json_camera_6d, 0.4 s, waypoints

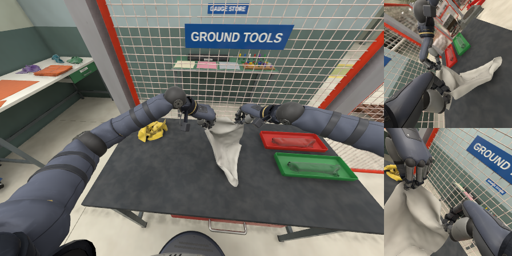R 226 -28 607, -12 50 86, -42 -81 41, 0, tips 15 46 121, 22 56 125, 4 55 125, -13 51 122, -28 53 109. L 64 -5 582, 7 50 87, -99 15 -1, 0, tips 12 -49 120, 18 -59 126, 3 -57 127, -12 -49 122, -28 -51 110. Base. Head 5 45. Camera 1480, 0 -71 -71
{"right": {"position": [0.226, -0.028, 0.607], "rotation": [-0.899, 0.312, -0.307, -0.421, -0.808, 0.411], "gripper": 0.000, "thumb": [0.015, 0.046, 0.121], "index": [0.022, 0.056, 0.125], "middle": [0.004, 0.055, 0.125], "ring": [-0.013, 0.051, 0.122], "little": [-0.028, 0.053, 0.109]}, "left": {"position": [0.064, -0.005, 0.582], "rotation": [0.133, 0.855, -0.501, -0.989, 0.149, -0.010], "gripper": 0.000, "thumb": [0.012, -0.049, 0.120], "index": [0.018, -0.059, 0.126], "middle": [0.003, -0.057, 0.127], "ring": [-0.012, -0.049, 0.122], "little": [-0.028, -0.051, 0.110]}, "base": [0.000, 0.000, 0.000], "head": [0.086, 0.786]}

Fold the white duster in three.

{"right": {"position": [0.237, -0.057, 0.571], "rotation": [-0.938, 0.246, -0.243, -0.321, -0.880, 0.349], "gripper": 0.000, "thumb": [0.020, 0.070, 0.108], "index": [0.020, 0.037, 0.117], "middle": [0.005, 0.046, 0.121], "ring": [-0.013, 0.051, 0.122], "little": [-0.028, 0.052, 0.109]}, "left": {"position": [0.071, -0.055, 0.569], "rotation": [-0.001, 0.916, -0.401, -0.993, 0.046, 0.108], "gripper": 0.000, "thumb": [0.019, -0.069, 0.109], "index": [0.019, -0.035, 0.116], "middle": [0.005, -0.044, 0.120], "ring": [-0.012, -0.048, 0.122], "little": [-0.028, -0.051, 0.109]}, "base": [0.000, 0.000, 0.000], "head": [0.086, 0.786]}
